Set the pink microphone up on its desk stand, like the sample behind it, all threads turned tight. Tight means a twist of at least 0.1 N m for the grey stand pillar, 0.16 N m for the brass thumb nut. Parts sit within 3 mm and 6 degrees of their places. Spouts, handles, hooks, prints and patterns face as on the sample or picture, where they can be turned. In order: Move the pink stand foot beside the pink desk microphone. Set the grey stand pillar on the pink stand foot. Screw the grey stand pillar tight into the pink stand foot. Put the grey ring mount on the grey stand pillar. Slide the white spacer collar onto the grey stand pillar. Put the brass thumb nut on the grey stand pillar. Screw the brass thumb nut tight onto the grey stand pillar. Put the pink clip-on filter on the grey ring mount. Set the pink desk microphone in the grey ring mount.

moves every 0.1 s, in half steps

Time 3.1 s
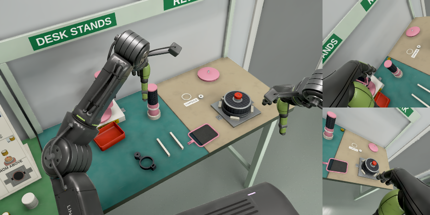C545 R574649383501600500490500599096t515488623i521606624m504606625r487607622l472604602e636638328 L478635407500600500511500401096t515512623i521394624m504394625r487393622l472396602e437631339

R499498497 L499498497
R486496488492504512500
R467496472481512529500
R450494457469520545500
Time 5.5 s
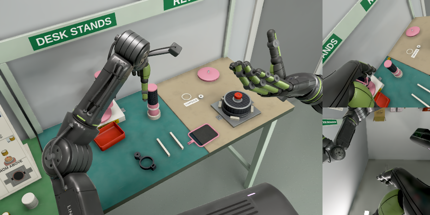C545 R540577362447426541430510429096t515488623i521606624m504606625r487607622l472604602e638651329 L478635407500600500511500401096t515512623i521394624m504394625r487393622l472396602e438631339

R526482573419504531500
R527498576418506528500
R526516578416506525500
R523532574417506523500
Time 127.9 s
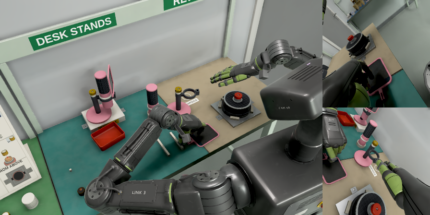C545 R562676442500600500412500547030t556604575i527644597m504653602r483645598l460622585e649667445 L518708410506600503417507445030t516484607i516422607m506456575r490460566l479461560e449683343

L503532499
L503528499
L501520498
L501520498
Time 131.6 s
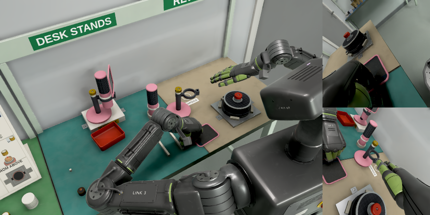C545 R562676442500600500412500547030t556604575i527644597m504653602r483645598l460622585e649667445 L519712411504600503417505445007t517475606i519450607m507456568r490459561l478460555e449685343

L501508498502500496500t499508502i497476502r500502503l501501503
Lt499509502i497478500m500500502r500501505
L497510496t499509501i498483499m500500504r500501503l500501503
Lt499509500
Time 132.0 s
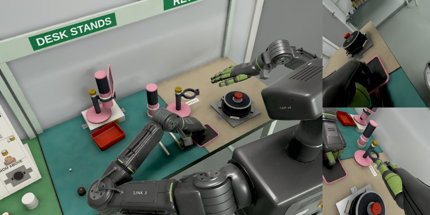C545 R563676442499600500412499547030t556604575i527644597m504653602r483645598l460622585e649667445 L519712411504600504417506445025t515481607i516424608m507456572r491460566l479461559e449685342

L496500496499500497500t499508500
L496480496t501507500
L496466498
L501464498t501499499
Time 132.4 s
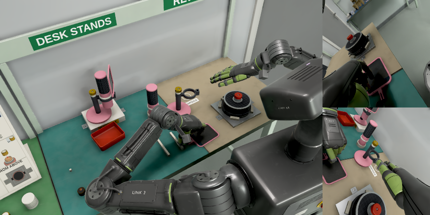C545 R562676442500600500412500547030t556604575i527644597m504653602r483645598l460622585e649667445 L518707410506600503417507445032t516487608i516422607m507456574r491460566l478461560e449684343

L503478499t501498499
L503490499t500498499
Lt500499500
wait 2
L501510498
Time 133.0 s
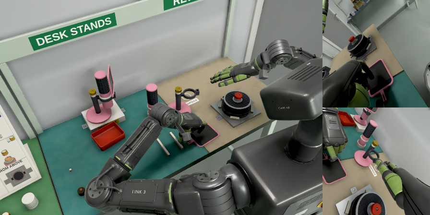C545 R562676442500600500412500547030t556604575i527644597m504653602r483645598l460622585e649667445 L519706410506600504417507445030t516484607i516422607m507456574r491460566l478461560e449683344

L499524497
L499528497
L501526498
L501522498
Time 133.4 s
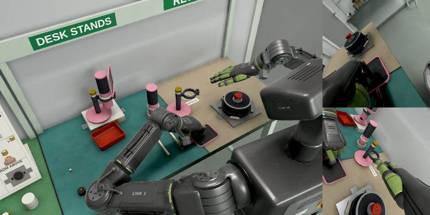C545 R562676442500600500412500547030t556604575i527644597m504653602r483645598l460622585e649667445 L518711410506600504417507445030t516484607i516422607m507456574r491460566l478461560e449685342

L501518498
hold
hold
Lt501500500
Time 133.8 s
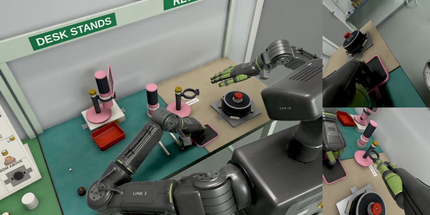C545 R563676441499600500412499547030t556604575i527644597m504653602r483645598l460622585e649667445 L518712410504600503417505445030t515484607i516422607m507456574r491460566l478461560e449685342

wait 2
L501512498
L501508498t501495499i500505500
hold
Li501505500
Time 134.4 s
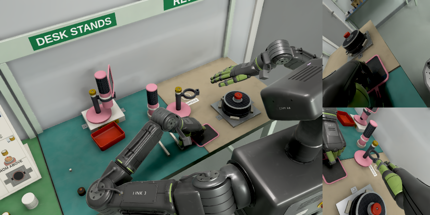C545 R562676442500600500412500547030t556604575i527644597m504653602r483645598l460622585e649667445 L518712410504600503417505445026t516482606i516425607m507456574r491460566l478461560e449685342

Lt501496500i501505500
Li501505500
Lt501496500i500505500
Li500505500
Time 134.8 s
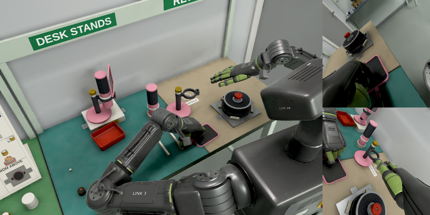C545 R562676441500600500412500547030t556604575i527644597m504653602r483645598l460622585e649667445 L518712410505600503417506445021t516480606i517431607m507456574r491460566l478461560e449685342

Li500505500
Lt501495500i501505500
Li501505500
Lt501495500i501505500
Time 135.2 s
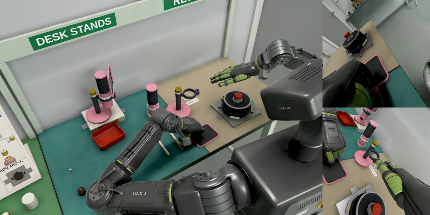C545 R562676441500600500412500547030t556604575i527644597m504653602r483645598l460622585e649667445 L518712410505600503417506445014t516476606i518437608m507456574r491460566l478461560e449685342

Lt501495500i500505500
Lt501495500i500505500
Lt501495500i500505500
Lt501495500i501505500
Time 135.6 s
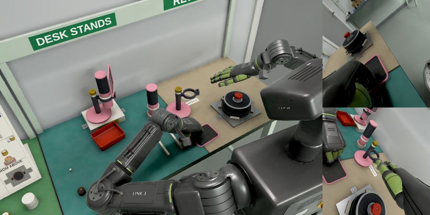C545 R562676442500600500412500547030t556604575i527644597m504653602r483645598l460622585e649667445 L518712410505600503417506445006t517470606i518443608m507456574r491460566l478461560e449686342

Lt500496500i500505500
Lt500496500i501505500
Lt499511500i498483500
Lt498521501i497471499
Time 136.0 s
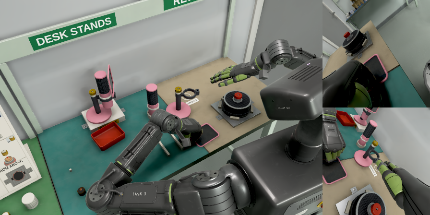C545 R562676442500600500412500547030t556604575i527644597m504653602r483645598l460622585e649667445 L518713410506600504417507445001t517468606i519445608m507456574r491460566l478461560e449686341

Lt497521500i496469497
Lt496521501i498487499
Lt498520499i500499500
Lt498519498i500504502
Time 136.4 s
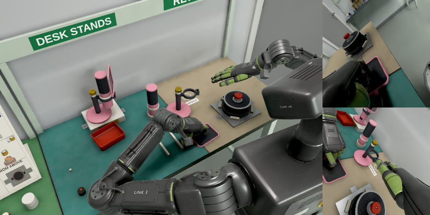C545 R563677442499600500412499547030t556604575i527644597m504653602r483645598l460622585e649667445 L520712411506600504417507445024t515477607i516419607m507456574r491460566l478461560e450686342

R496498496501500498500 L486492493t499519497i500503501
L486474493t499519496
L495464497t501510495
L503466499t502498498
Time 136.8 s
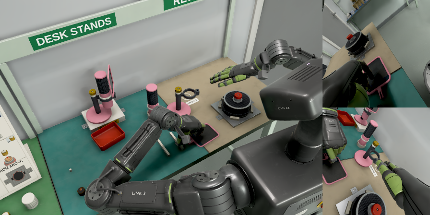C545 R562676441500600500412500547030t556604575i527644597m504653602r483645598l460622585e648667445 L518708410506600503417507445039t513493608i516422608m507456574r491460566l478461560e449684343

L504478500t503492498
L503490499t502491498
Lt501495499
hold
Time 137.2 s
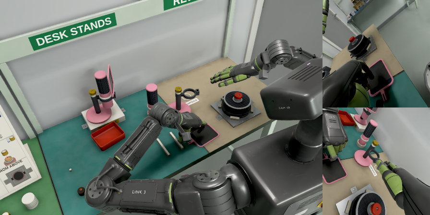C545 R562677442500600500412500547030t556604575i527644597m504653602r483645598l460622585e649667445 L518705410506600504417507445030t516484607i516422608m507456574r491460566l478461560e449683344

L501498498
L501504498
L503518499
L503528499
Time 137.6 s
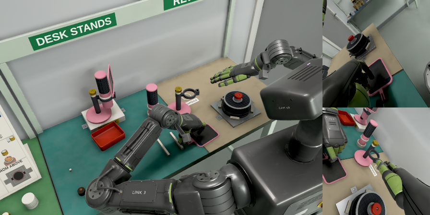C545 R562677442500600500412500547030t556604575i527644597m504653602r483645598l460622585e649667445 L519708410506600504417507445030t516484607i516422608m507456574r491460566l478461560e449684343

L501530498
L500526500
L501522498
L501518498
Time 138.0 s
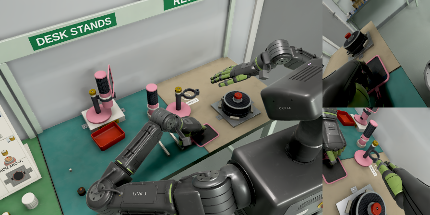C545 R563676441500600500412500547030t556604575i527644597m504653602r483645598l460622585e649667445 L518712410505600504417506445030t515484607i516422608m507456574r491460566l478461560e449686342

L501518498
hold
hold
L501514498
L501510498t501495500i501504500
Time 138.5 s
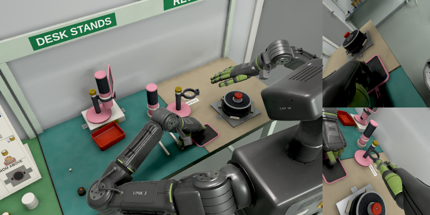C545 R563676441500600500412500547030t556604575i527644597m504653602r483645598l460622585e649667445 L518712411504600503417505445030t516484607i516422608m507456574r491460566l478461560e450686343

hold
Li501505500
Lt501495500i500505500
R500498500 Li500505500
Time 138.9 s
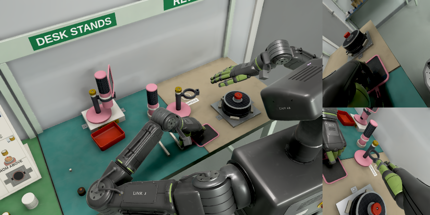C545 R563676441500600500412500547030t556604575i527644597m504653602r483645598l460622585e649667445 L518712411504600503417505445024t516481607i517427608m507456574r491460566l478461560e450686343

Lt501496500i500505500
Li501505500
Lt501497500i501505500
Lt501497500i501505500
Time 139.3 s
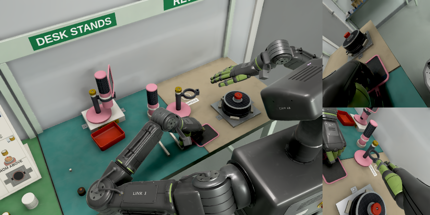C545 R563676441500600500412500547030t556604575i527644597m504653602r483645598l460622585e649667445 L518712411504600503417505445019t516479606i517433608m507456574r491460566l478461560e450686342

Lt501495500i500505500
L501508498t501495500i500505500
Lt501495500i500505500
Lt501495500i501505500
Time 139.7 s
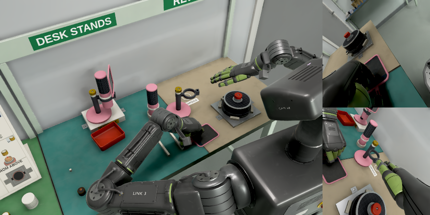C545 R562676441500600500412500547030t556604575i527644597m504653602r483645598l460622585e649667445 L518712410504600503417506445012t516475607i518439608m507456574r491460566l478461560e449686342

Lt501495500i501505500
Lt501494500i501505500
Lt501495500i501505500
Lt500496500i500505500
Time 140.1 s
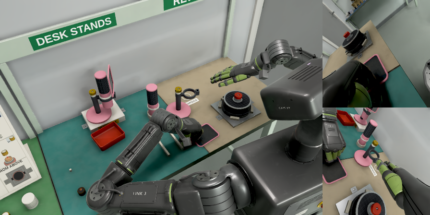C545 R562676442500600500412500547030t556604575i527644597m504653602r483645598l460622585e649667445 L518713411505600503417506445003t517469606i519445608m507456574r491460566l478461560e450686342

Lt500496500
L504498497t500503500i498490500
L510490494i498485499
L518480491t500506500
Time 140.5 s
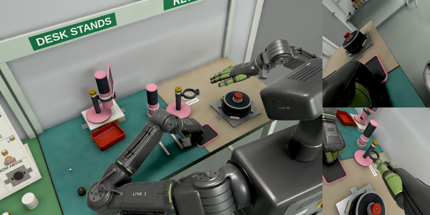C545 R562676442500600500412500547030t556604575i527644597m504653602r483645598l460622585e649667445 L519712410506600503417507445005t517469606i518440608m507456574r491460566l478461560e450686342

L522486491t500502500i499495500
L522498491i500501500
L514508494
L505512498
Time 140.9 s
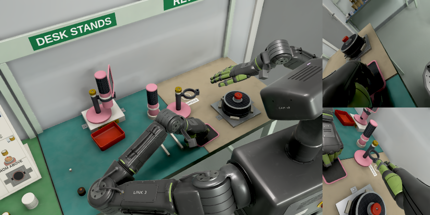C545 R562676442500600500412500547030t556604575i527644597m504653602r483645598l460622585e649667445 L523712409506600504417507445010t517471606i518435608m507456574r491460566l478461560e450687344

L501512498
L501508498
L500504500
hold
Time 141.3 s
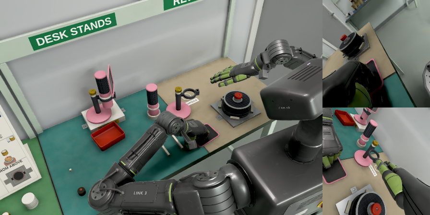C545 R562676442500600500412500547030t556604575i527644597m504653602r483645598l460622585e649667445 L523714409506600504417507445009t517471606i518436607m507456574r491460566l478461560e450688343

hold
Li500500501
Lt500495500i500504501
L499500497
Li500505500
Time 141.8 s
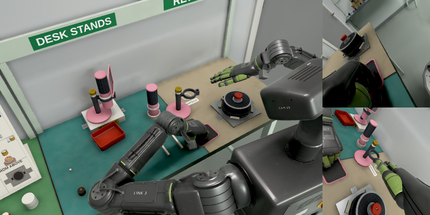C545 R562676442500600500412500547030t556604575i527644597m504653602r483645598l460622585e649667445 L523714409506600504417507445004t517467606i518439608m507456574r491460566l478461560e450688343

Li500505500
L501502498t500499500i500500501
L504502500i500499500
L510502503t500501499i500501499
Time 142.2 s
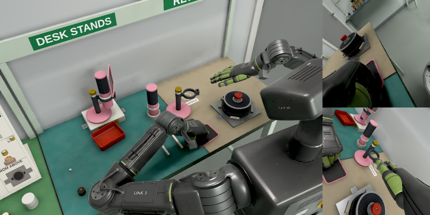C545 R562676442500600500412500547030t556604575i527644597m504653602r483645598l460622585e649667445 L524714409506600504417507445002t517466606i518441607m507456574r491460566l478461560e450688343

L517502506t500499498i500503499m500500498r500499498l501499498
L521500508m500500497r500500497
L521500508t501497499i501503500m500500497l501500497
L519500507t501496498i501504499m500500497r500500497l500500498
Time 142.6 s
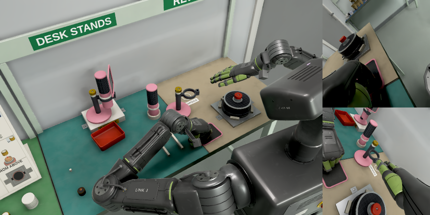C545 R562676442500600500412500547030t556604575i527644597m504653602r483645598l460622585e649667445 L527714411506600504417507445002t517467606i519442607m507456571r491460563l479461557e452689347

L517500506m500500497r500500497l500500498
L512500506t500495498i500505498m500500497l500500498
Lm500500497r499500497l500499498
hold
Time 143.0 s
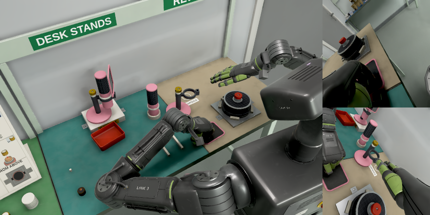C545 R562676442500600500412500547030t556604575i527644597m504653602r483645598l460622585e649667445 L529714412506600504417507445002t518467606i518442607m507456567r490460560l479460554e453690350

Lm500500497r500499497l500499498
hold
Lt500496498i501504498
Lt500499499i500501499m500500501r500500501
L503498499t500501500i500499500m500500502r499501501l500500501
L503488499t500504500i500497500
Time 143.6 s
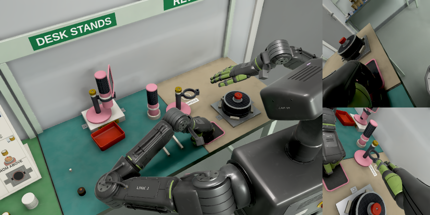C545 R562676442500600500412500547030t556604575i527644597m504653602r483645598l460622585e649667445 L529714412506600503417507445003t518467606i518441607m507456566r490460559l478459553e453690350

L498474499t500506500i499495500
L490466502t499514501i498483500m500500504r500500502l501501502
L482466504t498513502i498483500m500500505l501501504
L479472505t498511502m500500506r500499504
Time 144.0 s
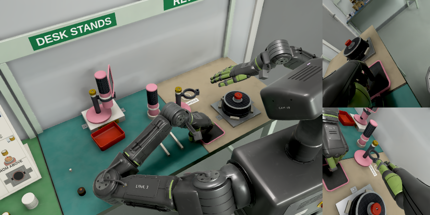C545 R562676442500600500412500547030t556604575i527644597m504653602r483645598l460622585e649667445 L527707413506600504417507445025t516481608i516425607m507456570r490460561l479460556e452687351

L482482504t498505500r500500504l500501504
L489490504m499500503r500499503l500500502
Lt500501499r500500502l500500502
Lr500500502
hold
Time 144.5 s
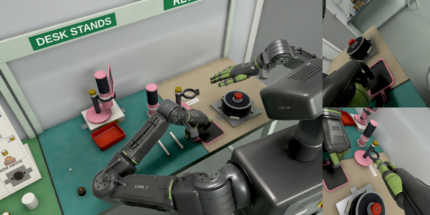C545 R562676442500600500412500547030t556604575i527644597m504653602r483645598l460622585e649667445 L524705414506600504417507445030t516484607i516422607m506456574r490460565l478461560e452686351

L501500498
L500512496500502500500
L500524496500504500500
L500528496
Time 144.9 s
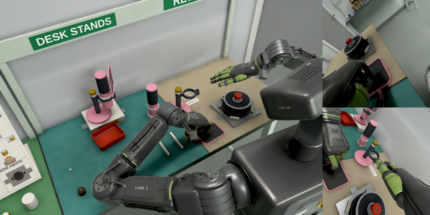C545 R562676442500600500412500547030t556604575i527644597m504653602r483645598l460622585e649667445 L525709413506600503416507447030t516484607i516422607m506456574r490460566l478461560e452687350

L499526497
L501522498
L501516498
L501510498
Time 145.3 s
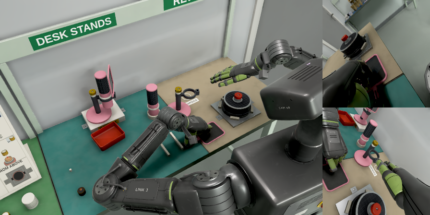C545 R562676442500600500412500547030t556604575i527644597m504653602r483645598l460622585e649667445 L524714413506600504416507447030t516484607i516422607m506456574r490460566l478461560e452689348

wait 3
L500504500t501500500
L500506500500502500500t501496499i500505500
Lt501495499
L503506499501500498500t500495500
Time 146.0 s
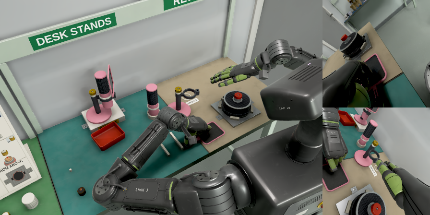C545 R562676441500600500412500547030t556604575i527644597m504653602r483645598l460622585e649667445 L524714413505600504415506447026t516482606i516426607m506456574r490460566l478461560e452689348

Lt500496500i500505500
L501504498i500504501
L501504498500500500500t501496500i501504500
Li500499500
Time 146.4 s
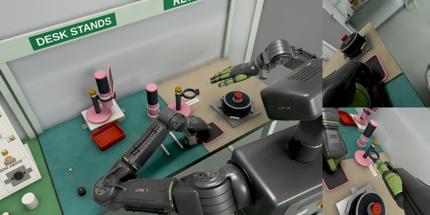C545 R562676442500600500412500547030t556604575i527644597m504653602r483645598l460622585e649667445 L524714413506600504416507447021t516479606i517429607m506456574r490460566l478461560e452689347

L501504498t500500501i500500501
L501504498t500499500i500502500m500500499
Lt500497499i500505499m501500497r500499498l501500498
Lt501495499i501506499r500500497
Lt500496499m500500497l501500497
